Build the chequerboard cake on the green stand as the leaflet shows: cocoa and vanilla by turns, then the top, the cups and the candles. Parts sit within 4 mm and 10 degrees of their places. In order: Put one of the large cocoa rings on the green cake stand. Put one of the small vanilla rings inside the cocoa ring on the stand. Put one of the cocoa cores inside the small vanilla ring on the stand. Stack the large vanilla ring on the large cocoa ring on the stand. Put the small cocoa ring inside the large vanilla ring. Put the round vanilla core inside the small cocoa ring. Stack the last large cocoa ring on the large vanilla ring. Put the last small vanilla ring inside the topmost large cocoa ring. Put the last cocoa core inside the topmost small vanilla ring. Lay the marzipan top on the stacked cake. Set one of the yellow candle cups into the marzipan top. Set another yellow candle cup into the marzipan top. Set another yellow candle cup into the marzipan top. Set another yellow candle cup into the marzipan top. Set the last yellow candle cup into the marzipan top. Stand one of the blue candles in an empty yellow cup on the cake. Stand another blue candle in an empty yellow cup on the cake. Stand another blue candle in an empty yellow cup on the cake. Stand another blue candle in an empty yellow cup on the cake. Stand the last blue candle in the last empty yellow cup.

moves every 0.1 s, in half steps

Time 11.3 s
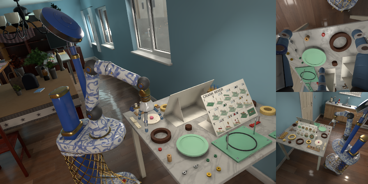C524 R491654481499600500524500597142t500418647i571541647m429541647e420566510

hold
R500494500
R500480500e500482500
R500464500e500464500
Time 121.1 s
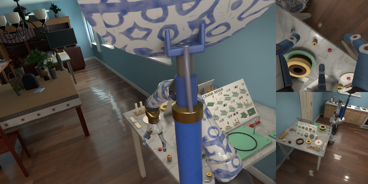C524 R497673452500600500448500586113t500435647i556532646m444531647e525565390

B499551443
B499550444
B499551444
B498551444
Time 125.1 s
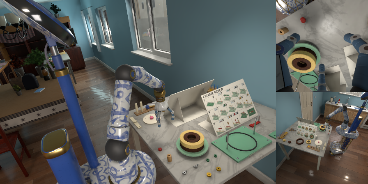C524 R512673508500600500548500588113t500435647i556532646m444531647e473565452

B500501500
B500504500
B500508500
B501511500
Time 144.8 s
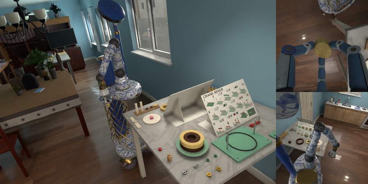C524 R398681613500600500595500468040t500473646i524514646m474514646e435559654

B490455554
B489454555
B489453557
B489453557
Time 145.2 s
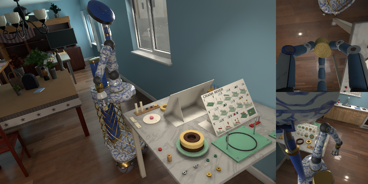C524 R395681599500600500599500484040t500473646i524514646m474514646e425559646

B488451559
B488451559
B488450560
Rt500507498i491496497m510494496 B489449561
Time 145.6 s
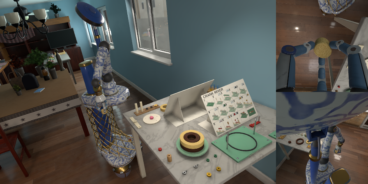C524 R395681584500600500600500502040t500473646i524514646m474514646e416559635

B489449561
B488450561
B488450560
B488450560
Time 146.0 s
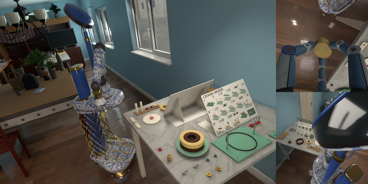C524 R398681569500600500598500521040t500473646i524514646m475514646e409559623

B489451559
B489452558
B489452557
B489453556
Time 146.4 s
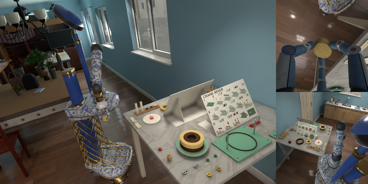C524 R404681555500600500593500538040t500473646i524515646m475514646e405559610

B489455555
Ri492494496m510495496 B489456553
B490458550
B490459549
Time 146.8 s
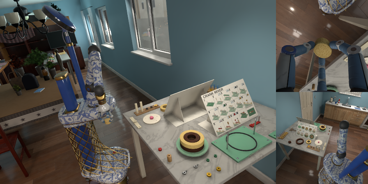C524 R410681543500600500585500552040t500473646i525514646m475514646e403559598

B491462547
B491464544
B491466541
B492468538
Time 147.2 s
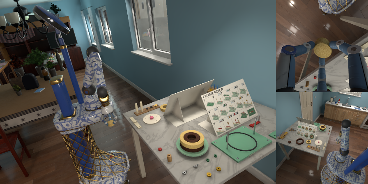C524 R418681535500600500578500563040t500473646i525514646m475514646e403559588

B493470536
B493473534
B493476530
Ri491496497m508494496 B494478526
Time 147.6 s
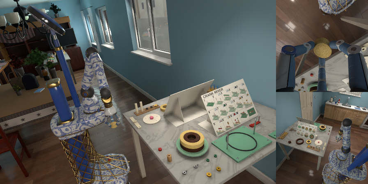C524 R424681529500600500571500571040t500473646i525514645m475514646e403559580

B495481523
B496483520
B496486516
B497490513
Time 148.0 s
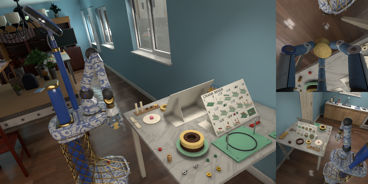C524 R428681526500600500566500575040t500473646i524514646m475514645e404559575

B498493509
B499495505
hold
hold
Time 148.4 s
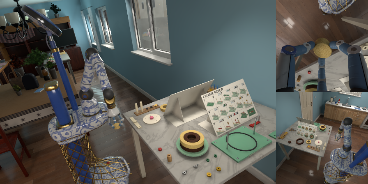C524 R429681524500600500565500576040t500473646i524514646m475514645e405559574

hold
hold
hold
B501498502
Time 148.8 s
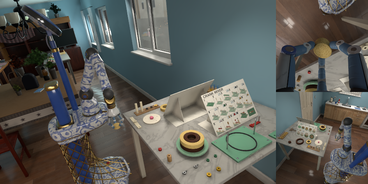C524 R429681525500600500565500576040t500473646i524514646m475514645e405559574

B503492506
B505483512
B508475518
B512467524
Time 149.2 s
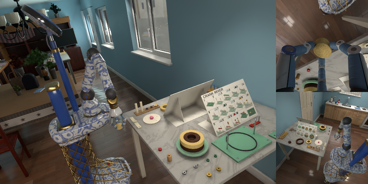C524 R435681522500600500562500578040t500473646i524514646m475514645e410559570

B515460529
B517453534
B519448538
B521443542
